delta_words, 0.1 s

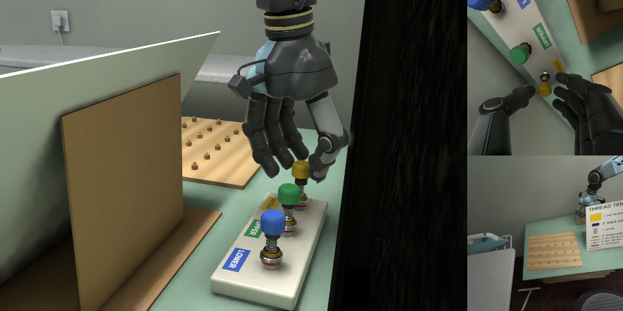R 99 218 596, 16 98 12, -61 1 79, 35, tips 0 -31 176, 30 27 178, 0 27 178, -30 27 178. Camera 1077, 1 34 94, 100 -2 0

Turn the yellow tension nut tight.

R right 0 cw 1 close 4t500503500i500496500m500497500r500497500
